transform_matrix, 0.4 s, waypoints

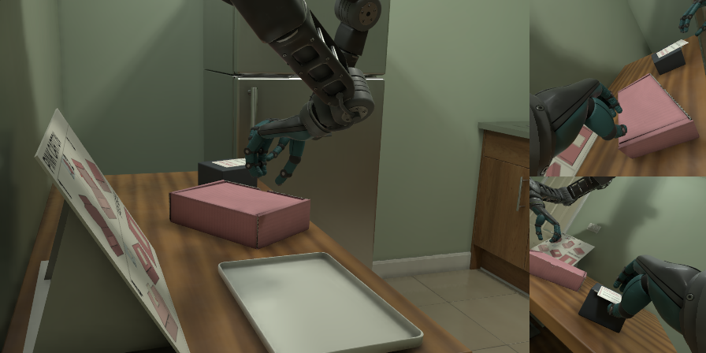R 167 -284 100, 21 72 -66, 34 58 74, 34, tips 15 22 124, 21 71 125, 4 71 125, -13 72 122. L -25 120 136, 29 -4 -96, -95 14 -29, 25, tips 15 -27 124, 21 -67 125, 4 -67 125, -12 -68 121. Base. Camera -417 1053 365, 39 -89 -23, -91 -40 2
right matrix: -0.918 0.335 0.210 0.167 0.377 0.581 0.721 -0.284 0.120 0.742 -0.660 0.100; gripper: 0.034; thumb: 0.015 0.022 0.124; index: 0.021 0.071 0.125; middle: 0.004 0.071 0.125; ring: -0.013 0.072 0.122
left matrix: -0.146 -0.947 0.287 -0.025 -0.989 0.140 -0.043 0.120 0.001 -0.291 -0.957 0.136; gripper: 0.025; thumb: 0.015 -0.027 0.124; index: 0.021 -0.067 0.125; middle: 0.004 -0.067 0.125; ring: -0.012 -0.068 0.121
base: 0.000 0.000 0.000

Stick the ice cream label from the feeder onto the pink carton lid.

right matrix: -0.918 0.336 0.210 0.169 0.378 0.581 0.721 -0.278 0.121 0.741 -0.660 0.093
left matrix: -0.146 -0.947 0.287 -0.025 -0.989 0.140 -0.044 0.120 0.002 -0.290 -0.957 0.136
